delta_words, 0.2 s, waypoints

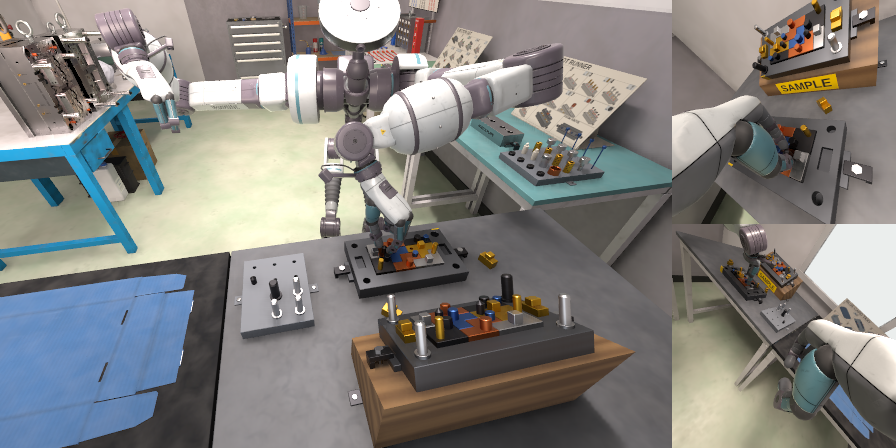R -447 326 790, 0 100 -1, 57 0 -82, 10, tips 24 37 133, 26 80 136, 9 54 93. L 113 505 526, 0 100 -3, -80 2 60, 1, tips 22 -43 153, 24 -75 154, 8 -54 81. Base. Camera 573, -1 64 77, 100 1 0

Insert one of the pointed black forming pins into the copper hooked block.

Rt500500500i500499500m500500499 L up 4 close 1t500498500i500500500m500500500 B500500500
